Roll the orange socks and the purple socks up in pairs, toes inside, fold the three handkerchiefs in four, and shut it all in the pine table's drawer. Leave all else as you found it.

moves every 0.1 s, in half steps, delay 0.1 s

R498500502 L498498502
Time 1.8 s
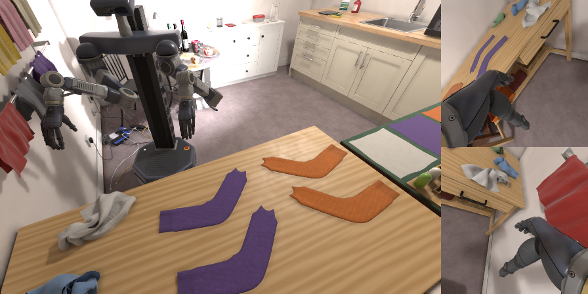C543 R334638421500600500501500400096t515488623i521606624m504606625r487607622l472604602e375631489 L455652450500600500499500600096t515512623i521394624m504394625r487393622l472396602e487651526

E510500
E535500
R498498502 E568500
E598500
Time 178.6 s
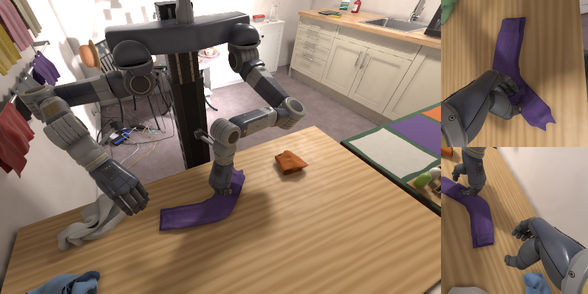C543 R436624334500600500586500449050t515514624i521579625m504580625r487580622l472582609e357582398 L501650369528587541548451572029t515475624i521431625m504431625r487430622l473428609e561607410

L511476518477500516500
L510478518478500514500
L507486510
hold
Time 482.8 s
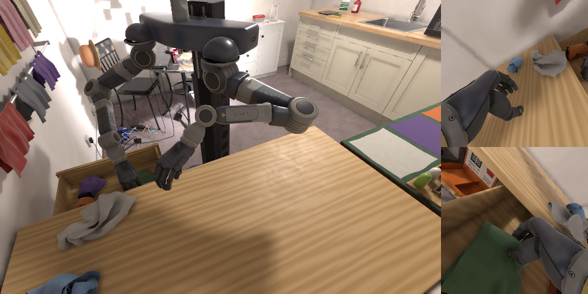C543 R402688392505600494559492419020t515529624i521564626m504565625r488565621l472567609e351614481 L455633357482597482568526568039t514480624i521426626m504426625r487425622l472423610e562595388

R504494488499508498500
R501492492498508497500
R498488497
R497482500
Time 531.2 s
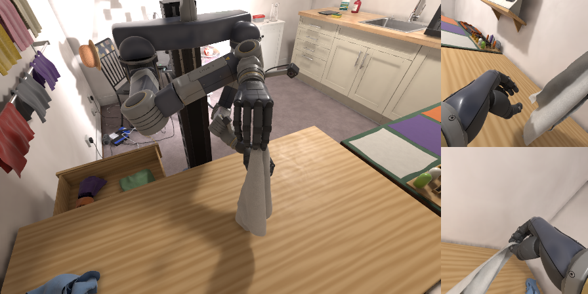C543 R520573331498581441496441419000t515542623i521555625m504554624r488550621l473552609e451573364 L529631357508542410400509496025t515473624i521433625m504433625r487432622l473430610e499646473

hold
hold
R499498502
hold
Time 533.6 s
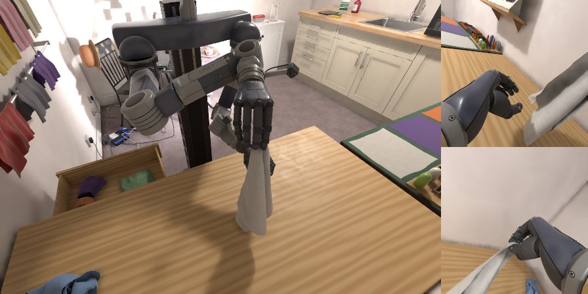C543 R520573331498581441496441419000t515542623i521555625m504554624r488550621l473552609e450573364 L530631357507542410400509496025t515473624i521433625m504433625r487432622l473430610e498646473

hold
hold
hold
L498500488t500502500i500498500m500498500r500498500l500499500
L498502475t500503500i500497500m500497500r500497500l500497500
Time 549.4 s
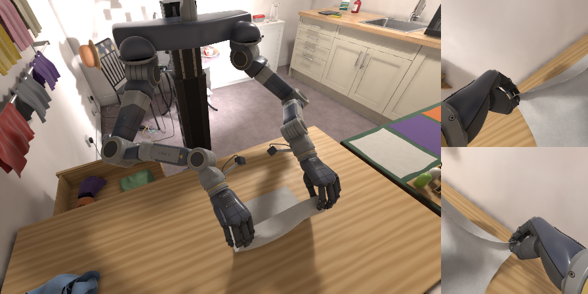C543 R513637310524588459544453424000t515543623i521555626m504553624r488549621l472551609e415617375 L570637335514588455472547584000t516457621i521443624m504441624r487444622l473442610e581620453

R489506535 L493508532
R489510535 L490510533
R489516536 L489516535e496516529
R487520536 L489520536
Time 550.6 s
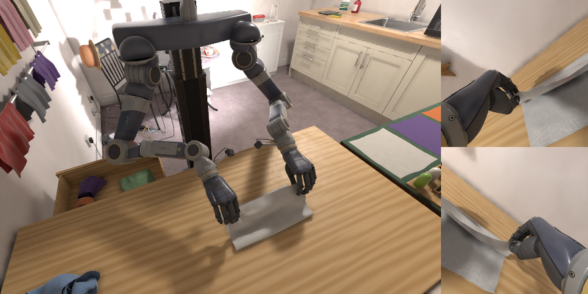C543 R506651333524588458543452424000t515543623i521555626m504553624r488549621l472551609e406631390 L564651356515588455472548583000t516457621i521443624m504441624r487444622l473442610e572634475

R487528529 L487526531498500499500e472518534
R487528529500504500500 L487528529
R488528528 L489528526
R491526526498502499500 L491526526498500499500
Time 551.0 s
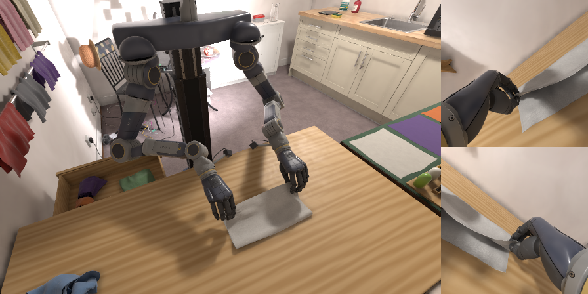C543 R504657339523587457541451423000t515543623i521555626m504553624r488549621l472551609e405637399 L561657363515587454472549583000t516457621i521443624m504441624r487444622l473442610e566638483

R492522525498504499500e494514528 L490524524
R490518522498504499500 L490520522
R494512513 L494512513
hold
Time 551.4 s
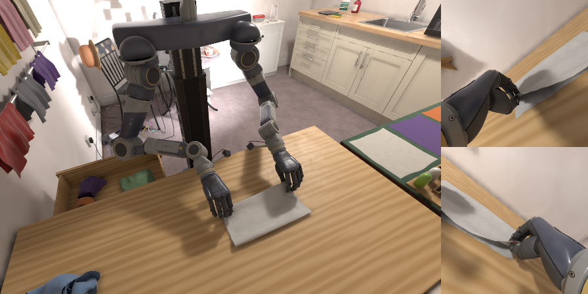C543 R502662343523587455539450423000t515543623i521555626m504553624r488549621l472551609e404640405 L559662367515587453472550582000t516457621i521443624m504441624r487444622l473442610e561641489

L497500501500500500500
hold
L499498502
hold
hold
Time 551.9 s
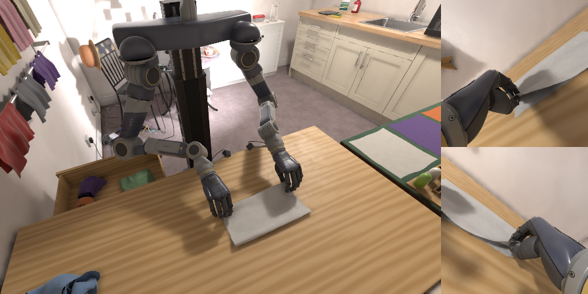C543 R502662344522587456539450423000t515543623i521555626m504553624r488549621l472551609e404640406 L559662367515587453472550582000t516457621i521443624m504441624r487444622l473442610e560641490

hold
L501498503
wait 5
Rm500499500
Rt501504498i500495498m500500501r500502500l500502500 L499500502
R497498503t500496500i500501499m500504500r500507500l500505500 Lt500498500
Rt500492502i500504500m500506501r500508500l500508500
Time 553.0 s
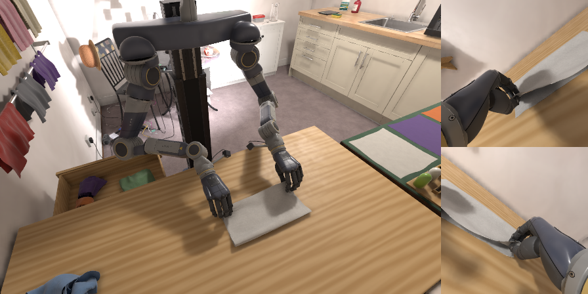C543 R502662343522587456539450423000t515543623i521555626m504553625r488550621l472552609e404640406 L560662367515587453472550582000t516457621i521443624m504441624r487444622l473442610e560641490

Rt500492502i500504500r500508500l500506500 Lt500499500i500502500
Rt500494501l500506500 Lr500501500l500501500
Rt500495500i500504500m500503500r500505500l500506500 Lt499500500
Rt500497500m500503500 L500498504t499503501i499500500m500499501r500499500l500499500
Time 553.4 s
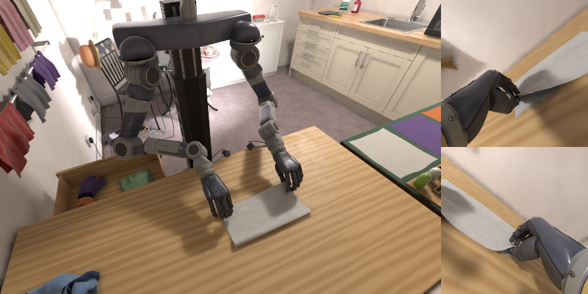C543 R502662344522587456539450423009t515535625i521559625m504559625r488559621l472559609e403640406 L560662367515587453472550582000t516457622i521443625m504441624r487444622l473442610e560641490

R497498501i500502500 Lt499508502i500497500m500498501r500495500l500495500
Lt499510502i500495501m500497501r500493500l500494500
Lt500509502l500495500
Lt500505501
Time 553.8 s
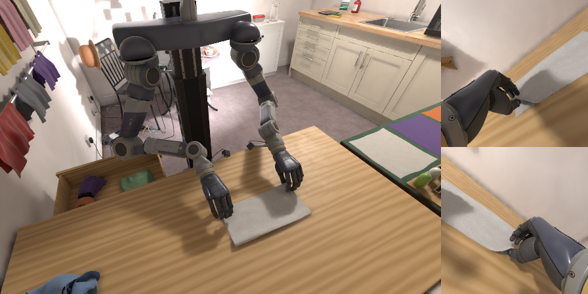C543 R502662344522587456539450423015t515532625i521562625m504562625r488562621l472564609e403640406 L560662368515587453472550582008t515463624i521441625m504439625r487440622l472438610e561641490

Rt500498500i500503500m500502500r500503500l500503500 Lt500505500i500497500m500497500r500497500l500496500
Lt500503500
R496498505t500497500m500503500l500503500 L500498504t500503500i500497500m500497500r500497500
R492498508 L499498508
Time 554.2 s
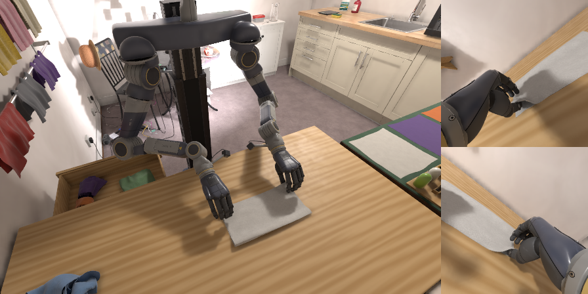C543 R502662344522587456539450423018t515531625i521564625m504563625r488564621l472566609e403640406 L560662368515587453472550582018t515470624i521437625m504436625r487436622l472434610e561641490

R490496513t500498500i500501500m500502500r500501500l500501500 L496498514t500502500i500498500r500498500l500499500
R486496518i500501500l500501500 L494496519m500499500
R482496523t500498500i500502500m500501500r500502500l500501500 L494494524t500502500m500499500r500499500l500498500
R479494524m500501500l500501500 L493494527i500499500m500499500
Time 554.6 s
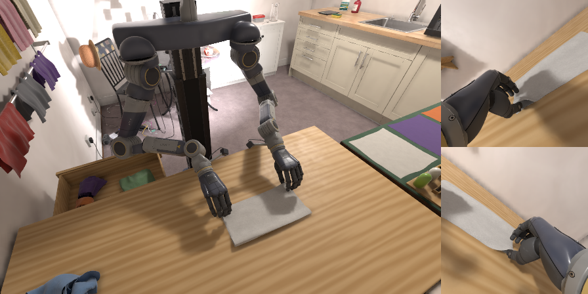C543 R500661346523587455539450423022t515528625i521565625m504566625r488566621l472568609e401640408 L559662370515587453472550582022t515472624i521434625m504435625r487434622l472432610e560640493

R482492523m500502500r500502500l500502500 L493492527i500499500m500498500r500499500l500498500
R486492518i500501500m500501500 L495492526t500501500i500499500m500499500e510486522
R490492513502496501500t501497500i500503500m500503500r500503500l500503500 L496492524i500499500m500499500r500499500e520482519
R496488505504484506500m500502500 L499488522502502501500
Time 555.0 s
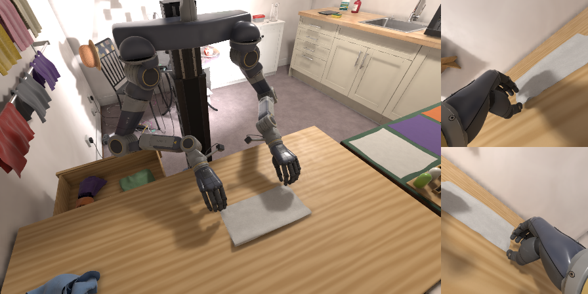C543 R496660350523587455539450423025t514527625i521567625m504567625r488568621l472570609e397639410 L558660376516587453472550582025t515473624i521433625m504433625r487433622l472430610e561638498

R499482497507470509500t500496500i500504500m500504500r500503500l500503500 L503482519504504500500t500501500i500499500m500499500r500499500l500499500
R503472493510464511500i500502500 L504476517504504500500
R504466491510464511500t500497500i500503500m500503500r500503500l500504500e468410408 L505474518504504502500t500501500i500499500m500499500r500499500
R508460492511464509500m500502500 L507470518504504502500
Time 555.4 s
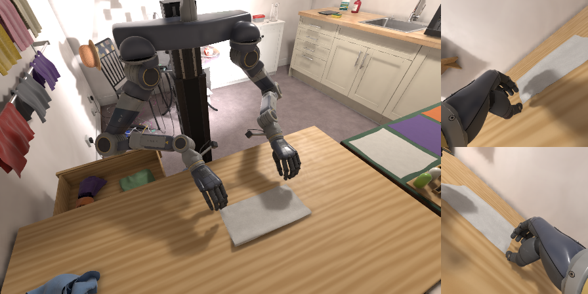C543 R496656350525590464556457429033t515523625i521571625m504571626r488571621l472573609e390630400 L559657380515588454474548584027t515474624i521432625m504432625r487432622l472430610e567633501

R508458492511464509500t500496500i500504500m500503500r500504500l500504500 L507466518504504502500t500501500i500499500m500499500r500499500l500499500
R508458492510464511500 L508466517504504502500
R508462491510464511500t500496500i500503500m500504500r500504500l500503500 L510468517504504502500t501501500
R506466492511466509500i500502500 L508472517506504502500
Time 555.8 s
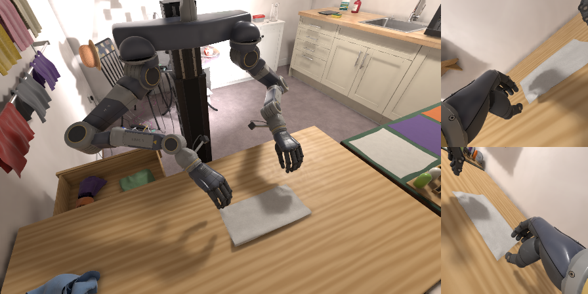C543 R497648349525594478577467445040t515520625i521574625m504574626r487575621l472577609e386604381 L561650384512589456476545586028t514475624i521431625m504431625r487431622l472429610e574626503

R505470493511470509500 L505476513
R502480494507482505500i500501500 L503486508502502501500
R499490497
L499498502
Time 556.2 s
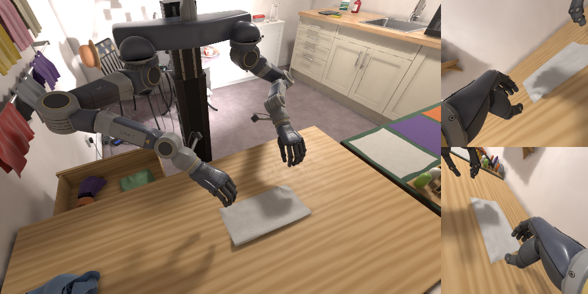C543 R499642347522597490589476461044t515517625i521576625m504577626r487577621l472579609e390574371 L562646386510590459477543588029t515475624i521431625m504431625r487431622l472429610e579620504

hold
R501502503500498500500t500498500i500501500m500501500r500501500l500502500e506486496
R512506503501490503500e532458486
R526510500501480507500t500497500i500502500m500502500r500502500l500503500e558444477
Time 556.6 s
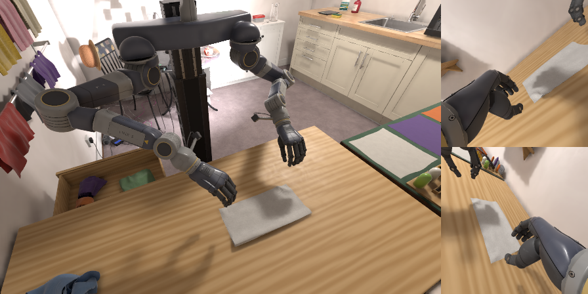C543 R499642347522597490589476461045t515517625i521577625m504577626r487578621l472579609e391573371 L562645386510591459478542588029t515475624i521431625m504431625r487431622l472429610e580619504

R538512497499474508500i500502500e558468477
R545512496498474506500t500498500i500503500m500503500r500503500l500502500e544522480
R548514499499474506500
R550514500501474507500t500498500i500503500m500503500r500503500l500502500
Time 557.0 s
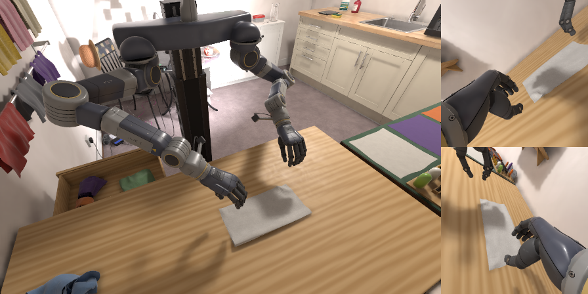C543 R507645346519598494595480477050t515514625i521579625m504579626r487580621l472582609e402568366 L562646386510591459478542588029t515475624i521431625m504431625r487431622l472429610e580620504

R550516500499472506500
R552516501499472506500t500497500i500502500m500502500r500502500l500503500
R552516501499474506500
R548516499499474506500t500497500i500502500m500502500r500502500l501502500e569532493
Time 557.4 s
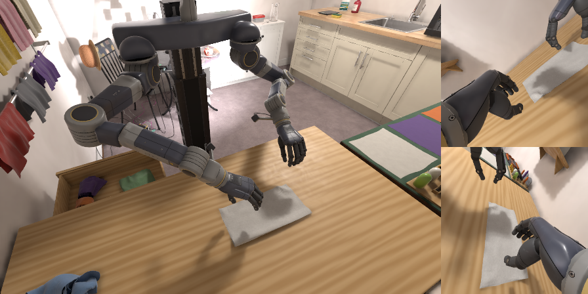C543 R518649346514599498599486497055t515512625i521582625m504582626r487582621l472585609e412582363 L562645386510591459478542588029t515475624i521431625m504431625r487431622l472429610e579619504

R545518498499474506500i500502500
R542518499498474506500t501497500i500503500m500503500r500503500l500502500
R537518501498474506500
R529518499499474506500t500498500i500503500m500503500r500503500l500502500
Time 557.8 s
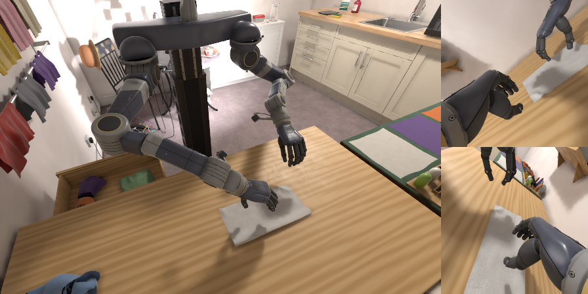C543 R528653346509600500598491517060t515509625i521584625m504584626r487585621l473587609e426589362 L562645386510591459478542588029t515475624i521431625m504431625r487431622l472429610e580619504

R520518500499474506500
R513518499499476506500t500499500i500501500
R506520501500484504500
R499522502499494502500
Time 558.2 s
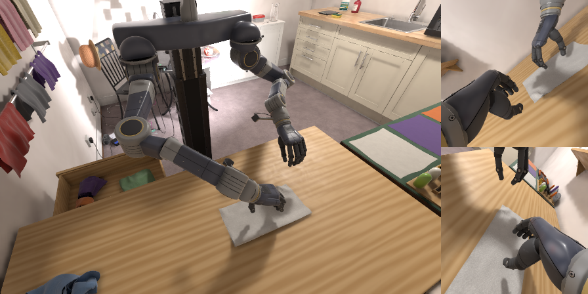C543 R533657345504600502593496536064t515507625i521587625m504587626r487587621l472589609e439593363 L562645386510591459478542588029t515475624i521431625m504431625r487431622l472429610e580619504

R497522503
R497522501
R497522501e507506503
R498518499t500501500i500498500m500498500r500498500l500499500
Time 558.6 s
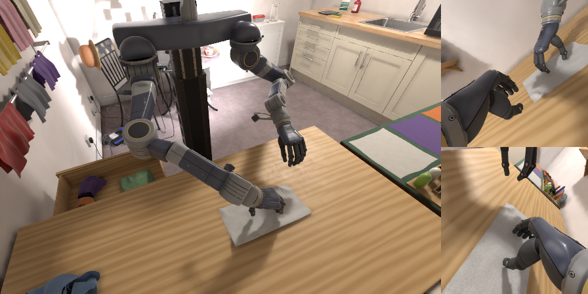C543 R534662345503600502592497539065t515507625i521587625m504587626r487587621l472589609e442596365 L562645386510591459478543588029t515475624i521431625m504431625r487431622l472429610e580619504

R499510502t500504500m500499500
R500504504t499502500i500498500m500498500r500497500l500499500
R501504503t500503500r500494500l500495500
R501504503501500498500t500508500i500497500m500498500
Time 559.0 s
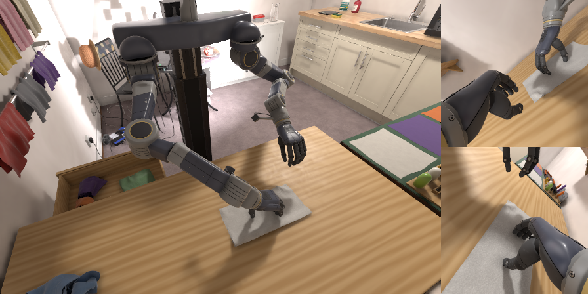C543 R534664345503600501592497538064t515507625i521585625m504586626r487585621l473588609e443596365 L562645386510590459478543588029t515475624i521431625m504431625r487431622l472429610e580619504

R501504503t500505500m500497500r500499500l500498500
R503504503i500496500m500495500r500499500l500499500
Rt500501500i500499500m500499500l500499500
R500504504502500496500t500506500i500498500m500499500r500496500l500495500
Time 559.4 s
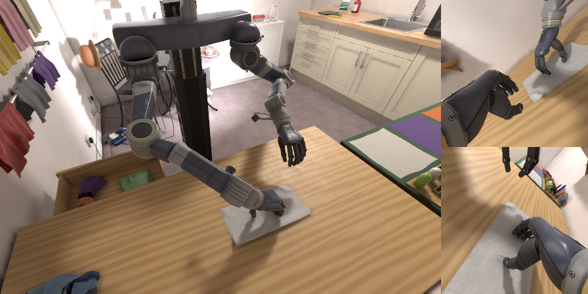C543 R535664345503600501592497538059t515508624i521582625m504582626r487582621l473584610e443596365 L562645386510591459478543588029t515475624i521431625m504431625r487431622l472429610e580619504

R500504504t500511500i500496500m500499500r500496500
R502504505t501515499i500494499m500497499
Rt501514499i500494499m500496499r500497500l500498500
R503506503t500504500i500498500m500495500r500499500
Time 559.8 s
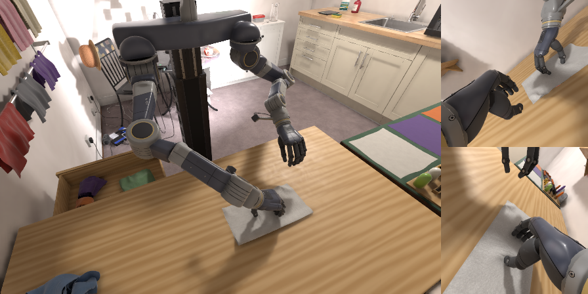C543 R535664346504600501592496538050t515514624i521578625m504581625r487577621l473579609e444596365 L562645386510591459478543588029t515475624i521431625m504431625r487431622l472429610e580619504

Rt500501500i500499500m500499500r500496500l500496500
R500504504i500499501m500498501r500498500l500499500
R500504504i500499500m501500500r500496500l500496500
R502504505502500496500t500506500i500498500m500498500r500497500
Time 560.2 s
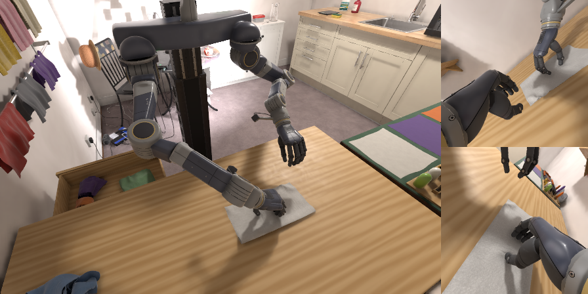C543 R536664346504600502592496538042t515519624i521575625m504577625r487574621l472576610e444596365 L562645386510590459478543588029t515475624i521431625m504431625r487431622l472429610e580619504

R502504505t500500501i500499500r500498500l500498500
R502504505t500504500i500498500r500498500l500498500
Rt500502500m500498500r500499500l500499500
R503506503i500499500m500499500r500498500l500498500
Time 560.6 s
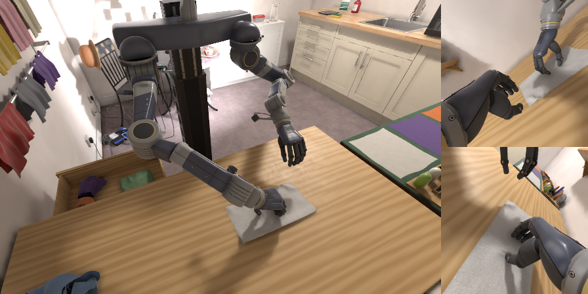C543 R537664346505600502592494538040t515519624i521573625m504575625r487571621l472573610e444597365 L562645386510590459478543588029t515475624i521431625m504431625r487431622l472429610e580619504

Rt500507499i500498500m500498500r500498500l500498500
R502506505t500505500i500496500m500495500r500497500l500497500
Ri500496500r500498500
R502504505501500498500t500503501i500496500m500495500r500497500l500497500
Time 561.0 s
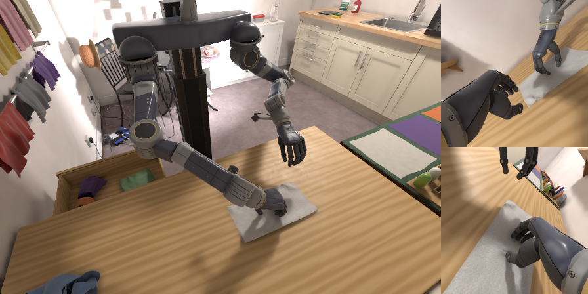C543 R538664347505600502592494538034t515523624i521571625m504573625r487569621l472571610e445597366 L562645386510591459478543588029t515475624i521431625m504431625r487431622l472429610e580619504

Rt500504500i500497500m500495500r500498500
R502506505t500505500i500496500m500495500r500497500l500497500
R502506505501500498500t500505500
Rt501504500i500499500m500500499r500496500l500496500
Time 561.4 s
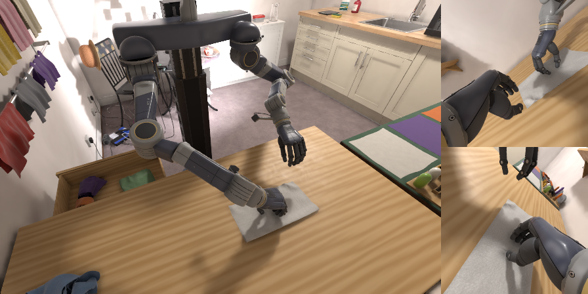C543 R538664347506600502592494538026t514525624i521566625m504566625r487566621l472568610e446597366 L562645386510591459478543588029t515475624i521431625m504431625r487431622l472429610e580619504

R500506504t501502500i500498500m500498500r500498500l500498500
R503506503502500496500t501502499i500499500m500499500r500495500l500495500
Rt501506498i500497499m500498500
R500506504t500505500i500496500m500495500r500498500l500498500
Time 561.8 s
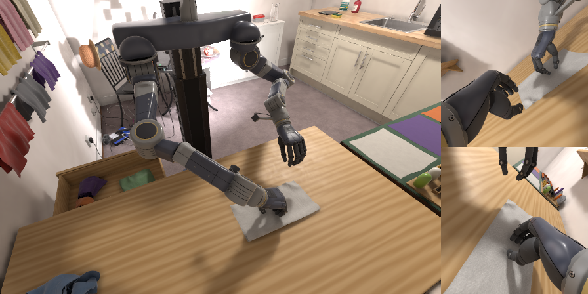C543 R539664347507600502592493538021t515528624i521563625m504564625r487562621l472564610e446597366 L562645386510590459478543588029t515475624i521431625m504431625r487431622l472429610e580619504

R502504505t500502501
Rt500501501m500496500r500498500l500499500
R503504503t500503500i500497500m500497500r500498500
Rt501504500i500496500m500497500r500497500l500497500
